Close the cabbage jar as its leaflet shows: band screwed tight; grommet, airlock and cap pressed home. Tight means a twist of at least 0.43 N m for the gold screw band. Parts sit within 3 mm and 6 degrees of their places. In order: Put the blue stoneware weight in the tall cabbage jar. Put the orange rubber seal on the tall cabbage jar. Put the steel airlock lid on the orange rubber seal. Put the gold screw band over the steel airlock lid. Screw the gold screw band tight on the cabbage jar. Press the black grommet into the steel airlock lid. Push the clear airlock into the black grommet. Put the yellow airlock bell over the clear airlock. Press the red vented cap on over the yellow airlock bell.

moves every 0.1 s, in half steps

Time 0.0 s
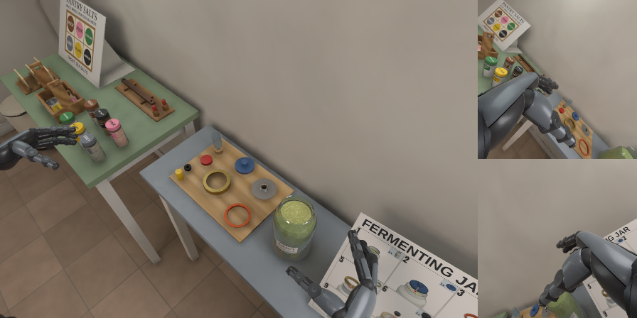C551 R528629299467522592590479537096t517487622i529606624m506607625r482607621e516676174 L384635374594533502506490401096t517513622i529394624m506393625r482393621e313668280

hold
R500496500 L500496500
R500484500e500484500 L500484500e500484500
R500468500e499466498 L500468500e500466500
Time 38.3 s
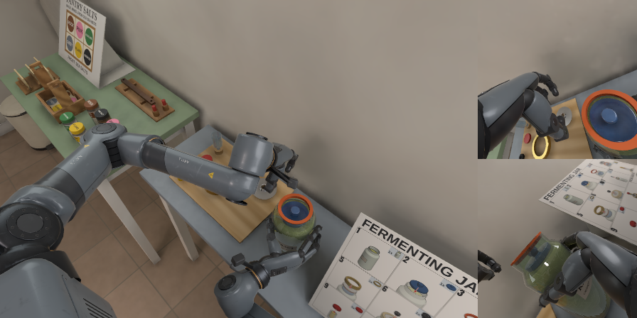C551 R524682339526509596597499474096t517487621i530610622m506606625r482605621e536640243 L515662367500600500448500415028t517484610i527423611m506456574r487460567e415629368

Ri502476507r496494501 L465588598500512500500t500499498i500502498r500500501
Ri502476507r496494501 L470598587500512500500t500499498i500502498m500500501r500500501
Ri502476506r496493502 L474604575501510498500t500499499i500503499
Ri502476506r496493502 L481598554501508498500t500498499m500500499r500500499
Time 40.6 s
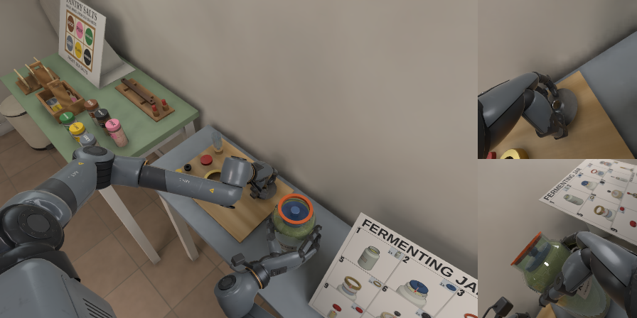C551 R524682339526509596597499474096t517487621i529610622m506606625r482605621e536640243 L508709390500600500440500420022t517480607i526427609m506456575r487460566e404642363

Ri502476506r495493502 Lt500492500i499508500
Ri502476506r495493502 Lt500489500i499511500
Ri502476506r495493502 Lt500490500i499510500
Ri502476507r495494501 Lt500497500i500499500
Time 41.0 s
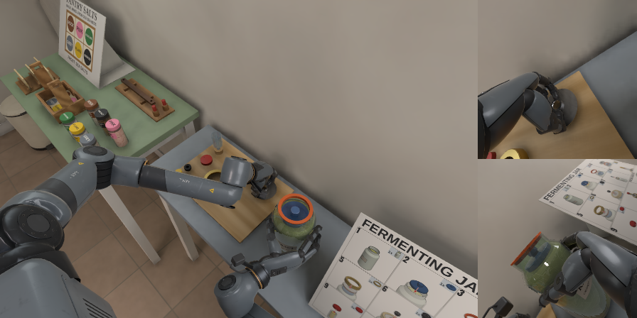C551 R524682339526509596597500474096t517487621i530610622m506606625r482605621e536640243 L508709390500600500440500420010t517472608i526435609m506456575r487460566e404642363

Ri502476507r495494501 Lt501503499i500501499m500500499
Ri502475506r495494501 L499502502t501501498i500505497m500500497r500500497
Ri502476506r495493502 Lt501498498i500507497
Ri502476506r495493502 Lm500500497r500500497
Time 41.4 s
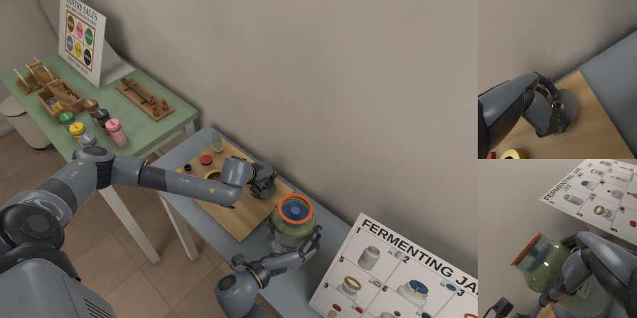C551 R524682339526509596597500474096t517487621i529610622m506606625r482605621e536640243 L508710390500600500440500420011t518474607i525437608m506456573r487460564e404642363

Ri502476506r495493502 Lt500493498i499507498m500500497r500500497
Ri502476506r495494501 Lm500500497r500500497
Ri502476507r495494501 Lm500500497r500500497
Ri502476507r495494501 Li499508497m500500497r500500497
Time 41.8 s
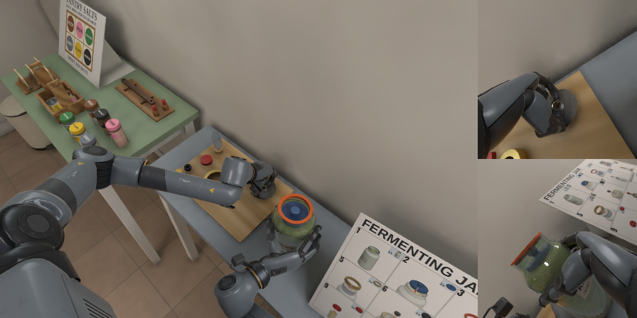C551 R524682339526509596597500474096t517487621i529609622m506606625r482606621e536640243 L508709390500600500440500420010t517473607i525436609m506456569r487460560e404642363

Ri502475506r495493502 Lm500500497
Ri502476506r495493502 Lm500500497r500499498
Ri503476506r495493502 L500502500
Ri503476506r495494501 Lm500500497r500499499
Ri503476506r495494501
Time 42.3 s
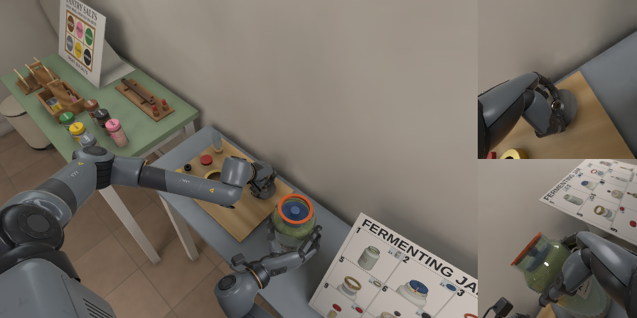C551 R524682339526509596597500474096t517487621i530610622m506606625r482605621e536640243 L508709390500600500440500420010t517473607i525436609m506456565r487458557e404642363

Ri503476507r495494501 Lm500499499r500499499
Ri503475507r495493502
Ri502475506r495493502
Ri503476506r495493502 L500498500
Ri503476506r495494501 L500488500
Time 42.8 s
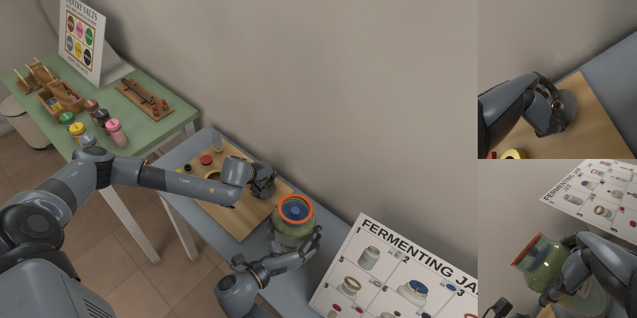C551 R524682339526509596597500474096t517487621i529610622m506606625r482605621e536640243 L508709390500600500440500420010t517472607i525436609m506455564r486458556e404642363

Ri503476506r495494501 L500474500
Ri503476506r495494501 L498460499e495476512
Ri503475507r495493502 L496442492500498500500
Ri503475507r495493502 L493418481500496500500
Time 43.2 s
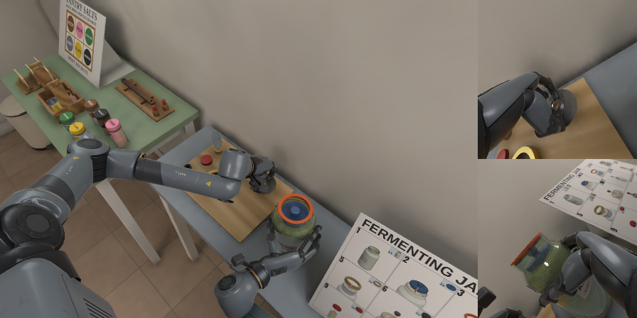C551 R524682339526508596597500474096t517487621i529609622m506606625r482606621e536640243 L507699389500600500441500420010t516472607i525436609m506455564r486458556e402638365

Ri503476506r495493502 L489402470499492502500
Ri503476506r495493501 L485394464499490502500
Ri503477506r495493501 L486390460500490500500e491460514
Ri503477505r495493502 L487390456500490500500e499456514
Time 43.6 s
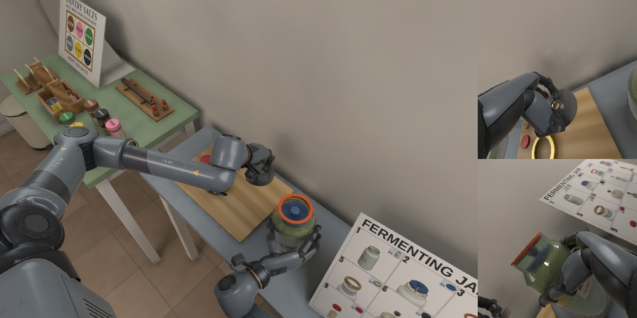C551 R524682339526509596597499474096t517487621i529609622m506606625r482606621e536640243 L504676380501600500446501416010t516472607i525436609m506455564r486458556e399630367

Ri503476506r495492502 L494396448499488502500
Ri503477506r495492502 L504400439499488502500
Ri503478505r495493502 L522416427499488502500
Ri503476506r495493502 L540438417499488502500
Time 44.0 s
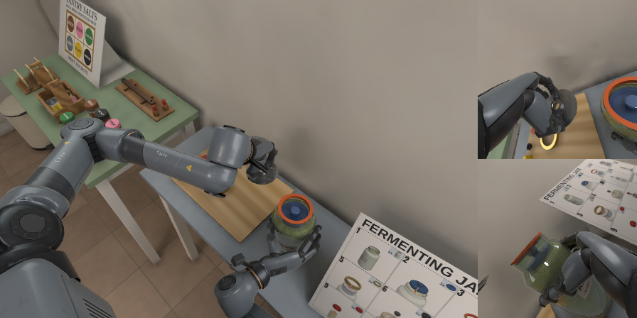C551 R524682339526509596597499474096t517487621i529610622m506606625r482606621e536640243 L506656366501600500454500411010t516472607i525436609m506455564r486458556e406626369

Ri503475506r495493502 L556460411500490503500
Ri503476506r495494501 L566482411500492503500e614504485
Ri503476506r495494501 L563498420500492500500e598482485
Ri503476506r495494501 L551508436500492500500t502495499e574468489
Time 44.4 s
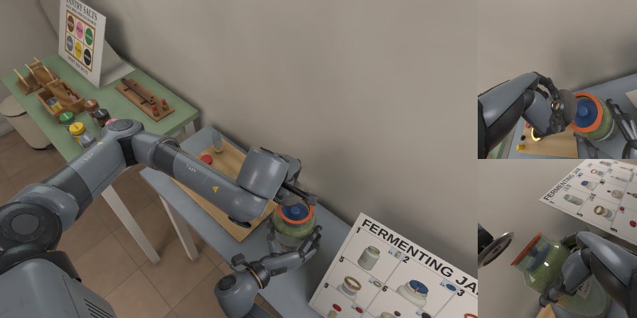C551 R524682339526509596597500474096t517487621i530610622m506606625r482605621e536640243 L520654348500600500460500408010t516472607i525436609m506455564r486458556e428626367

Ri503476506r495493501 L533518457e549474491
Ri503476507r495493502 L516528477e524492494
Ri503476507r495493502 L508524491e505506497
Ri503475506r495493502
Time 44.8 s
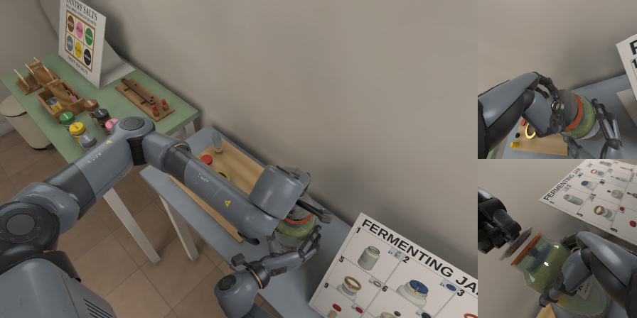C551 R524682339526509596597499474096t517487621i529609622m506606625r482605621e536640243 L524658344500600500461500408011t517473608i525437609m506455564r486458556e435623365

Ri503476506r495493501
Ri503476506r494494501
Ri503476506r494494501
Ri503476506r495493502
Ri503476507r495493502
Ri503476507r495493502 L501502498501498498500
Ri503475506r494493501 L503504497
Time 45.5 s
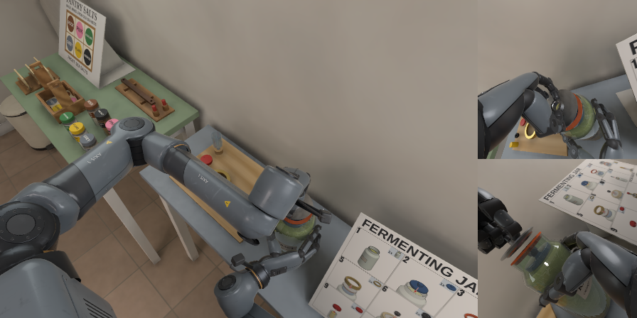C551 R524682339526509596597499474096t517487621i529609622m506606625r482605621e536640243 L524658344500600500462500408011t517473608i525437609m506455564r486458556e435624365

Ri503476506r494493501 L501508498
Ri503476506r494493501 L500510500
Ri503476506r495493502 L500512500
Ri503476506r495493502 L500510500
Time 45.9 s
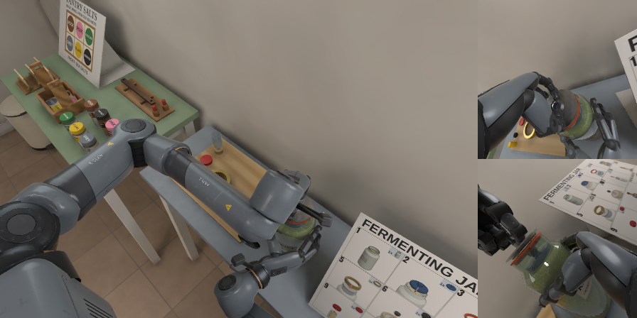C551 R524682339526508596597499474096t517487621i530610622m506606625r482605621e536640243 L524661343501600500462500407011t517473608i525437609m506455564r486458556e435625365

Ri503476507r495493502 L500510500
Ri503476507r494493501 L500510500
Ri503475506r494493502 L500512500
Ri503476506r494493502 L500500500
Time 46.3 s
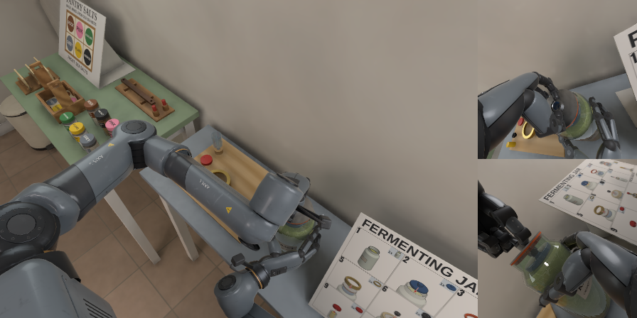C551 R524682339526509596597499474096t517487621i529610622m506606625r482605621e536640243 L524662343501600500462501407011t517473607i525437609m506455564r486458556e435626365

Ri503476506r494493502
Rt499532503i503476506r494494501
Ri503476506r494494501
Ri503476507r494494501
Ri503475507r494493502
Ri503475506r494493502 Lt502495498i500507496
Rt500532503i503476506r494493502 Lt501498500i500503499
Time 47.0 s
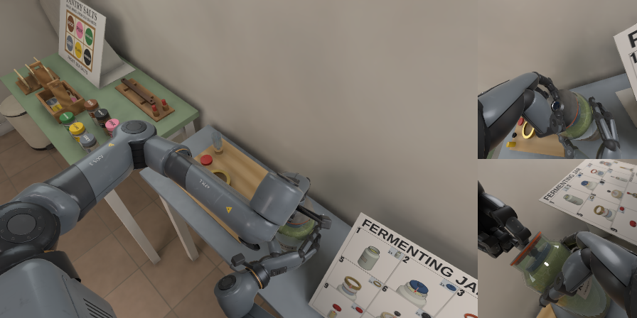C551 R524682339526508596597500474096t517487621i529609622m506606625r482605621e536640243 L524662343501600500462500407011t517473608i525437609m506455564r486458556e435626365

Ri503476506r494493501 Lt500501500i500499500
Ri503476506r494494501
Ri503476506r494493501 Lt500502500i500498500
Ri503475506r494493502 Lt500503500i500498500
Ri503475507r494493502 Lt500506500i501494500m500500501r500500501
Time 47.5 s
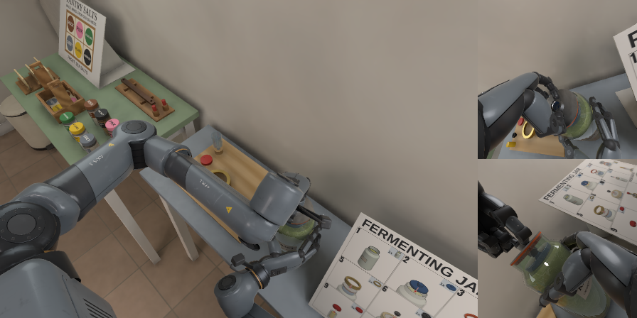C551 R524682339526508596597500474096t517487621i529610622m506606625r482605621e536640243 L524662343501600500462500407016t517476608i526434609m506455564r486458556e435626365

Ri503475506r494493502 Lt500508501i501492500m500501505r500501505
Ri503476506r494493501 Lt500505500m500502507r500503506
Ri503476506r494493501 Li500495500m500501508r500502507
Ri503475506r494493501 Li500499500r500501505
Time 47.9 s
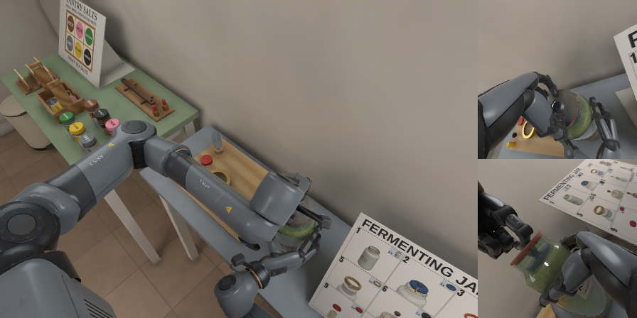C551 R524682339526508596597500474096t517487621i530610622m506606625r482605621e536640243 L524662343501600500462500407024t517482608i526426609m506457571r487460563e435626365

Ri503475506r494493502 L499490502t500499500m500500504
Ri503475506r494492502 L499478502m500500502r500500502
Ri503475506r494492502 L492464506i500501500
Ri503475506r494493502 L482456516502500501500e486466514
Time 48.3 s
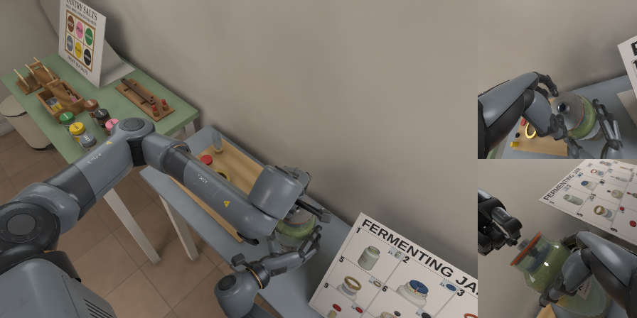C551 R524682339526508596597500474096t517487621i529610622m506606625r482605621e536640243 L523656344501600500462500407023t517481608i526427609m506456575r487460566e435624365

Ri503475506r494493501 L460464542502498501500e453452526
Ri503475506r494493501 L434484567500494500500e416464529
Ri503476506r494493501 L417508582498494499500t500499500e392478524
Ri503476506r494493502 L411526585499494502500
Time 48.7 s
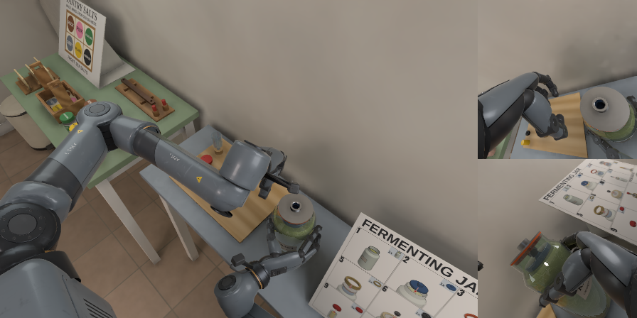C551 R524682339526508596597499474096t517486621i529610622m506606625r482605621e536640243 L508655359501600501465501406023t517481608i526427609m506456575r487460567e419616371

Ri503475506r494492502 L413540586499492502500
Ri503475506r494493502 L418550583500492500500
Ri503476506r494493501 L420560581500492500500
Ri503475506r494493501 L419564579500492500500
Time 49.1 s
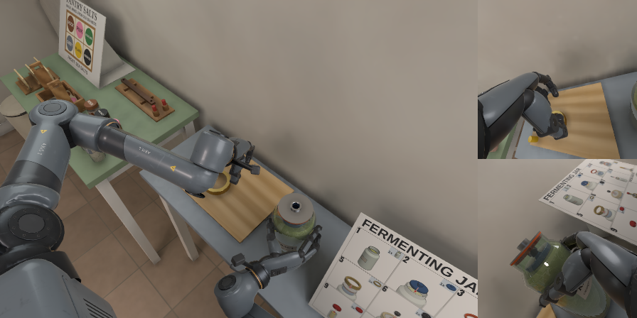C551 R524682339526508596597500474096t517486621i529610622m506606625r482605621e536640243 L490666377500600500471500404022t517480608i526427609m506456575r487460567e395613370

Ri503475506r494493501 L421566577500492500500
Ri503475506r494492502 L425568575502492501500
Ri503475506r494492502 L429570571502492501500
Ri503475506r494492502 L435572563500494500500
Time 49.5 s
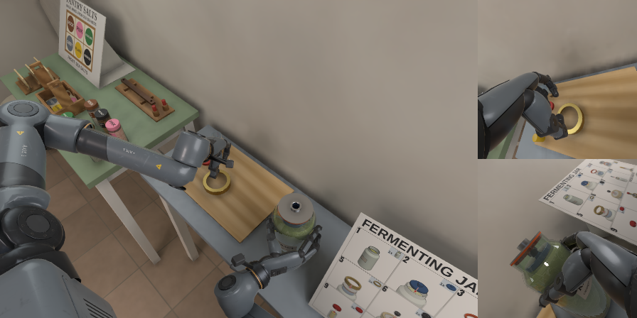C551 R524682339526508596597500474096t517486621i529610622m506606625r482605621e536640243 L474681393500600501476501403022t517480608i526427609m506456575r487460567e381609366

Ri503475506r494493502 L457568542500496500500
Ri503475506r494493502 L479560519
Ri503475506r494493502 L493536505
Ri503475506r493493501 L499512502
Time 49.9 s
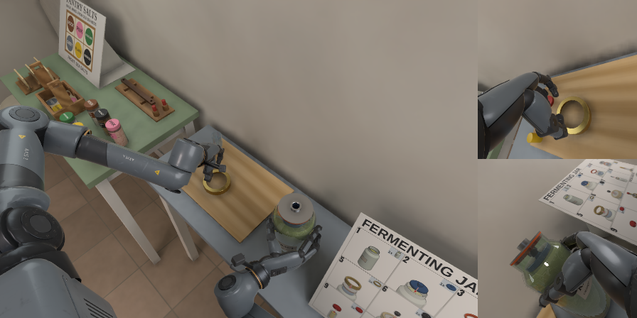C551 R524682339526509596597500474096t517486621i529610622m506606625r482605621e536640243 L469691397500600501477501403022t517480608i526427609m506456575r487460567e378612365

Ri503475506r493493501
Ri503475506r493493501
Ri503475506r494493502
Ri503475506r494492502
Ri504475506r494492502 Li500499501
Ri504475506r493493501 Lt500504507i500493509m500499510
Ri504475506r493493501 Lt500515514i501481515m500490530
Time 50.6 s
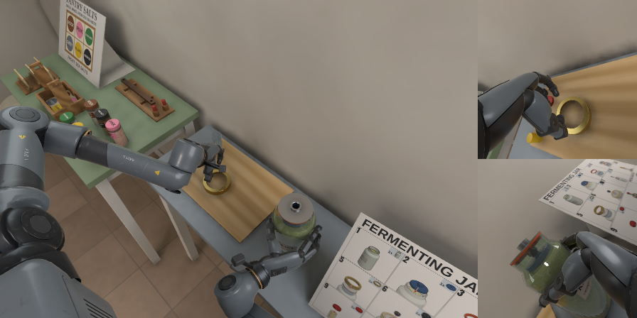C551 R524682339526508596597500474096t517486621i529610622m506606625r482605621e536640243 L470692397500600501477501403028t517483613i527421616m506456582r487460567e378612365

Ri504475506r493493502 Lt500526513i502476512m500461545
Ri504475506r493492502 Lt500526506i502478504m500447537
Ri504475506r493492502 Lm500452517
Ri504475506r493493501 Li501495499m500472502
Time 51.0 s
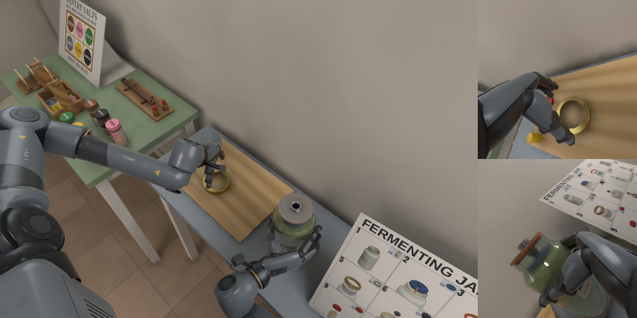C551 R524682339526508596597500474096t517486621i529610622m506606625r482605621e536640243 L470692397500600501477501403096t517511622i529395624m506401626r487460567e378612365

Rt501532503i504475506r493493501 Lt500503500m500487499
Ri504475506r493493502 Lm500495499
Ri504475506r493492502
Ri504475506r493492502 L500516500
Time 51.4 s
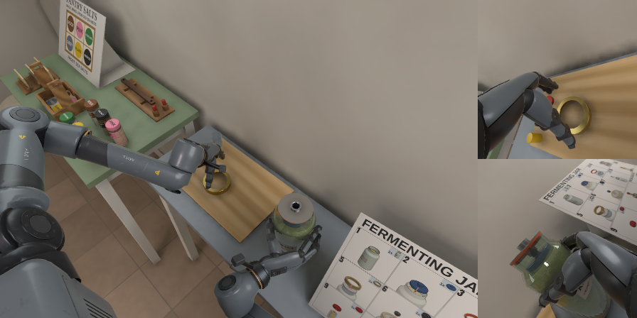C551 R524682339526508596597499474096t517486621i529610622m506606625r482605621e536640243 L470692397500600501477501403096t517513621i529394624m506393624r487460567e378612365

Ri504475506r493493501 L503538500498500499500
Ri504475506r493493501 L503554497
Rt500532503i504475506r493493502 L501556498
Ri504475506r493492502 L501548498
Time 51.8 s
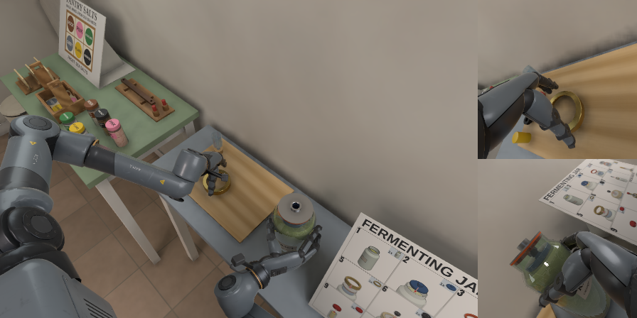C551 R524682339526509596597499474096t517486621i529610622m506606625r482605621e536640243 L470703397500600500477500403096t517513621i529394624m506393624r487460567e380619365

Ri504475506r493492502 L498538499
Ri504475506m501484501r493493501 L498522499e507508501
Ri504475506m501484501r493493501 L500508500
Ri504475506m501484501r493493502
